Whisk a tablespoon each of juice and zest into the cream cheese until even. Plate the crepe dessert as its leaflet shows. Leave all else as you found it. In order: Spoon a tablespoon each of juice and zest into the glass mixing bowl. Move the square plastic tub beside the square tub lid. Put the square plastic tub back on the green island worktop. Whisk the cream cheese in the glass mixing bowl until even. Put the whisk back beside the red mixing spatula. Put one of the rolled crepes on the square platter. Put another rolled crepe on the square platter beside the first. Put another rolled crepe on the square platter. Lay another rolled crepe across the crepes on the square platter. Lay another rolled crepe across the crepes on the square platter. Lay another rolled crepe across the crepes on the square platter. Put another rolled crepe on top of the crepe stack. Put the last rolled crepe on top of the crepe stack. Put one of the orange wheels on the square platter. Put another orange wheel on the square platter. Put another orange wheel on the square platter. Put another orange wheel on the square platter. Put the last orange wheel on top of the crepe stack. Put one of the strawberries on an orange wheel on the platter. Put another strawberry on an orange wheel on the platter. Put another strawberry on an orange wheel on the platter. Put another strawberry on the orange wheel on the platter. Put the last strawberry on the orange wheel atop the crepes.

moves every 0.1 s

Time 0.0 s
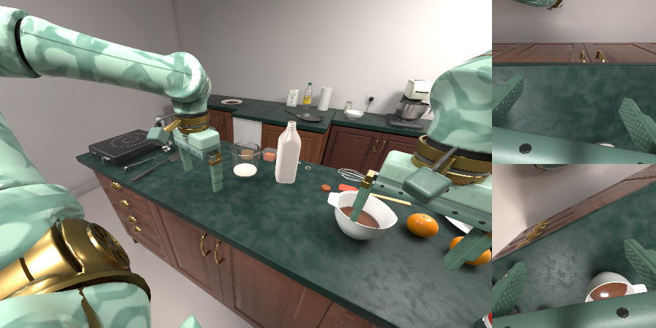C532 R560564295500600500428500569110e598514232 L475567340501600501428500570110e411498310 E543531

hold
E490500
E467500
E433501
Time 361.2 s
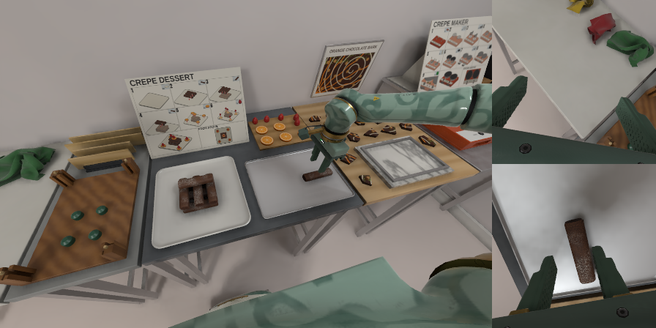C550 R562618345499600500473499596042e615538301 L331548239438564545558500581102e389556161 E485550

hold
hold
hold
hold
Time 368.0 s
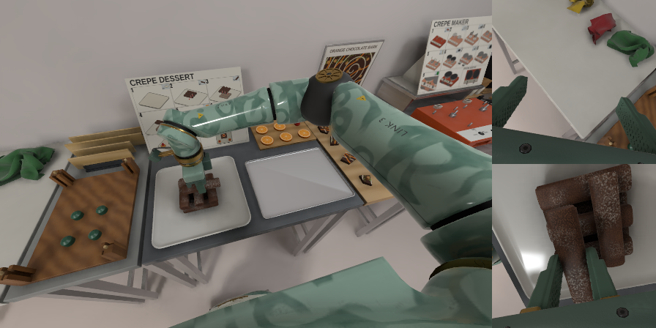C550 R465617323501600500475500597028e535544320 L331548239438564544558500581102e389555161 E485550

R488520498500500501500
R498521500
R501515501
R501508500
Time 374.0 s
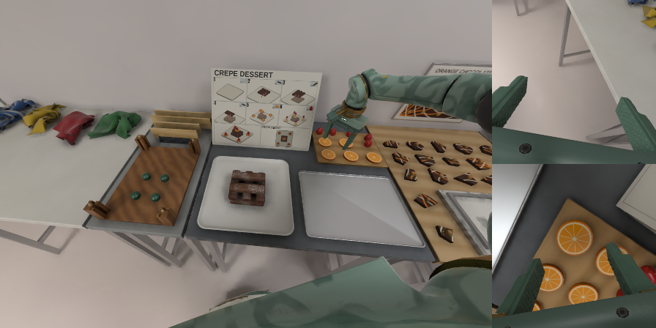C550 R587618373500600500437500577072e607540307 L331548239438564545558500581102e389555161 E485550

hold
hold
hold
hold
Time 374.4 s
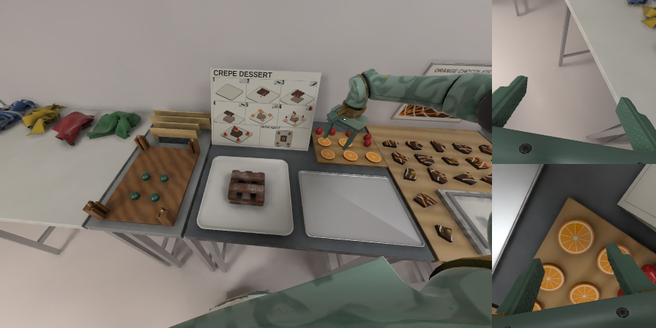C550 R587618373500600500437500577072e607540307 L331548239438564545558500581102e389555160 E485550

hold
hold
hold
hold
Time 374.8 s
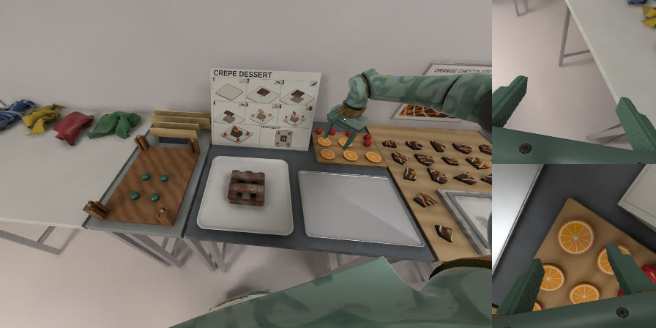C550 R587618373500600500437500577072e607540307 L331548239438564545558500581102e389555161 E485550

hold
hold
hold
hold
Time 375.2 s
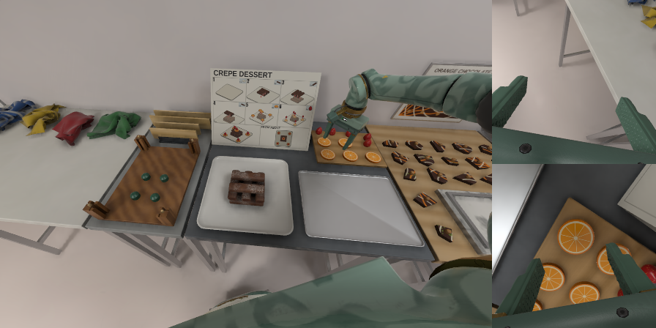C550 R587618373500600500437500577072e607540307 L331548239438564545558500581102e389555161 E485550

hold
hold
hold
hold
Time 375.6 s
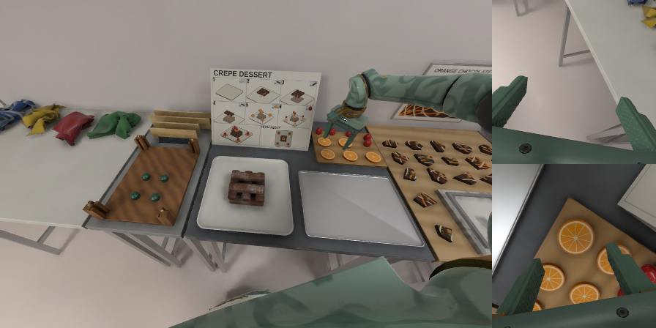C550 R587618373500600500437500577072e607540307 L331548239438564545558500581102e389555161 E485550

hold
hold
hold
hold
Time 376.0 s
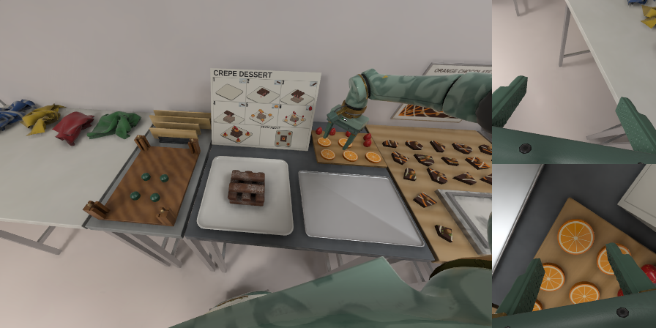C550 R587618373500600500437500577072e607540307 L331548239438564545558500581102e389555161 E485550

hold
hold
hold
hold
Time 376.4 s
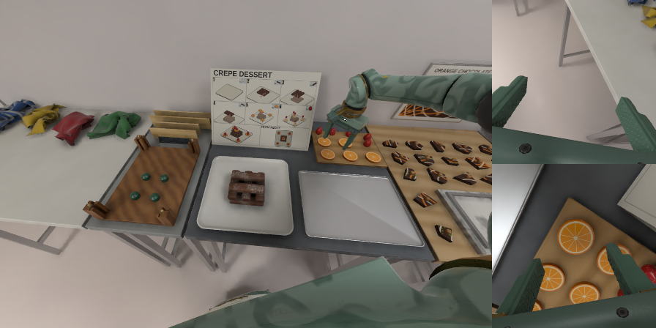C550 R587618373500600500437500577072e607540307 L331548239438564545558500581102e389555161 E485550

hold
hold
hold
hold
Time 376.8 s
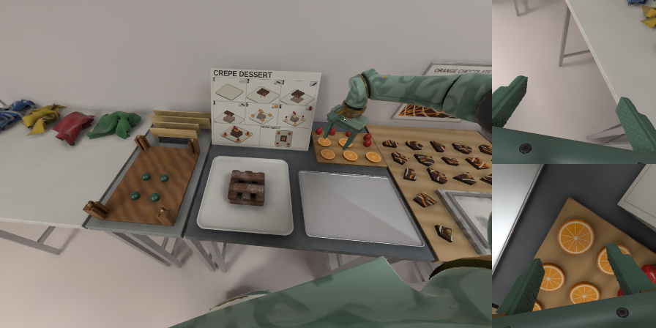C550 R587618373500600500437500577072e607540307 L331548239438564545558500581102e389555161 E485550

hold
hold
hold
hold
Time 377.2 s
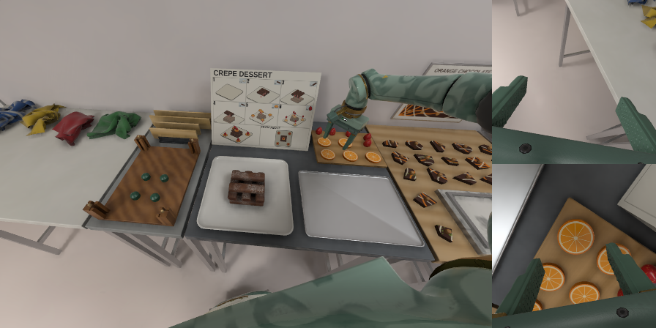C550 R587618373500600500437500577072e607540307 L331548239438564545558500581102e389555161 E485550

hold
hold
hold
hold
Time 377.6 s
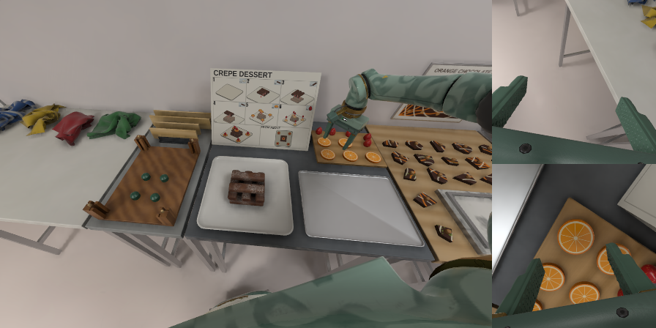C550 R587618373500600500437500577072e607540307 L331548239438564545558500581102e389555161 E485550

hold
hold
hold
hold
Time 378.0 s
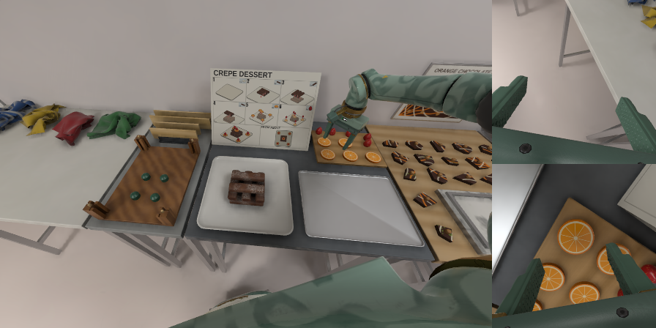C550 R587618373500600500437500577072e607540307 L331548239438564545558500581102e389555161 E485550

hold
hold
hold
hold
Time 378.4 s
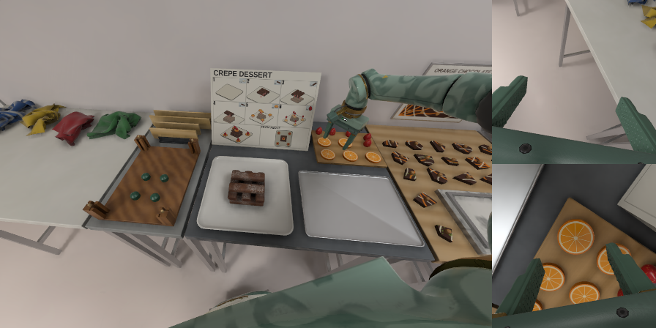C550 R587618373500600500437500577072e607540307 L331548239438564545558500581102e389555161 E485550

hold
hold
hold
R499513500
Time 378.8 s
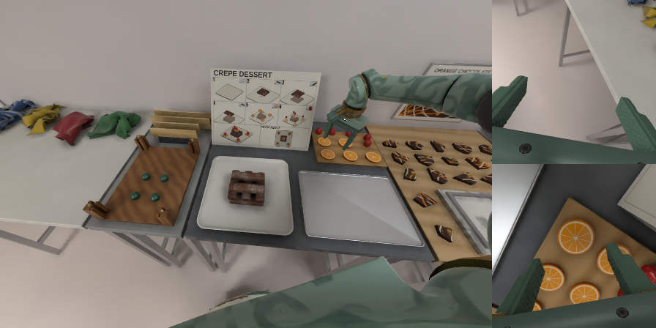C550 R587618373500600500437500577072e607540307 L331548239438564545558500581102e389555161 E485550

R498527501
R499534501
R499532501500499500500
R500526500
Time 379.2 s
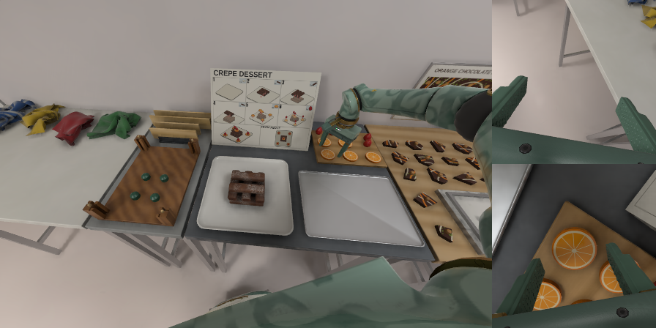C550 R586630373500600500437500577072e604546309 L331548239438564545558500581102e389555160 E485550

R500519499
R500510499
hold
hold
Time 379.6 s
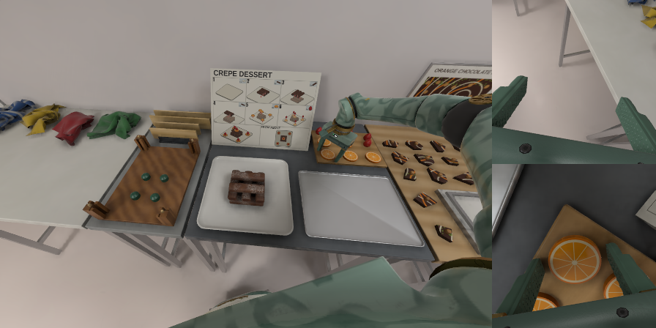C550 R586636373500600500436500577072e602549310 L331548239438564545558500581102e389555161 E485550

R500499500500500500497
R501499500500500500496
hold
R500499500500500500497
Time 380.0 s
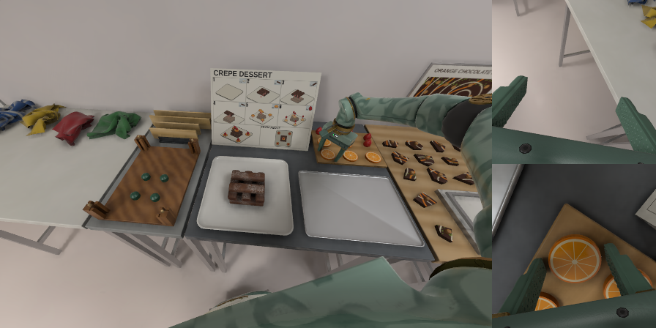C550 R586636373500600500436500577068e602549310 L331548239438564545558500581102e389555161 E485550

hold
R500500500500500500497
hold
R500500500500500500497
